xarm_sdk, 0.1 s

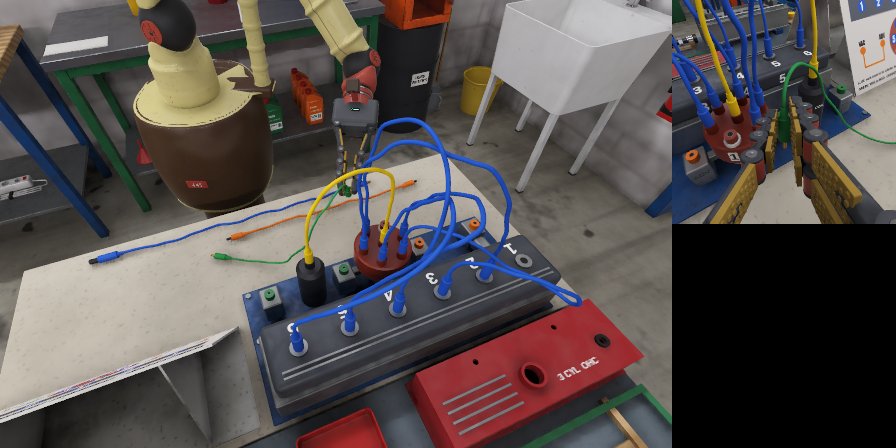R 439 445 186, 91 -10 -41, -11 -99 -1, 11. Base. Camera 949 444 659, -65 -3 -76, -2 100 -2
arm.set_servo_cartesian([439.4, 445.2, 185.5, -179.0, -65.8, -7.2])
arm.set_gripper_position(74)
base.move(0.0, 0.0, 0.0)

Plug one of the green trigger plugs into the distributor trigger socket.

arm.set_servo_cartesian([483.1, 432.2, 172.9, -177.1, -75.8, 0.4])
arm.set_gripper_position(0)
base.move(0.2, 0.0, 0.0)
